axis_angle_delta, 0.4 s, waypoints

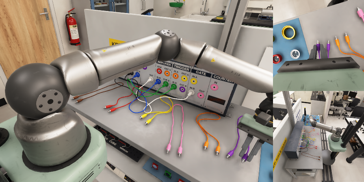R 402 -425 859, -37 7 -93, 17 98 0, 11. Base. Camera -78 -336 1306, 69 50 -53, 59 -81 1

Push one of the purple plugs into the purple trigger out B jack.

position: 1.0 4.7 3.8; rotation: -0.01 0.00 1.00 31.4; gripper: 0.0
base: 0.0 0.0 0.0
